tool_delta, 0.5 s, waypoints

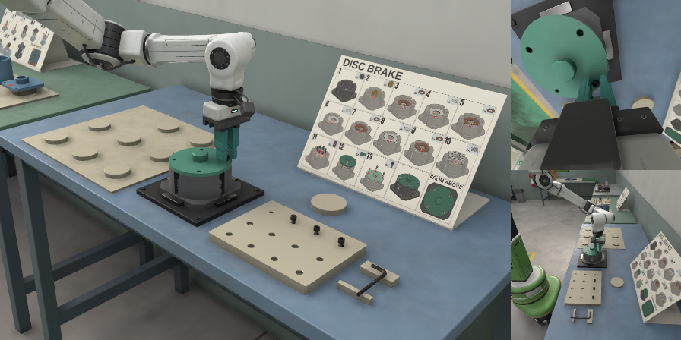R -49 544 1211, 0 100 0, 75 0 67, 18. Base. Camera 641, 1 43 90, 100 -3 0

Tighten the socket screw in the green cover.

R500500500500500513482 B500500500
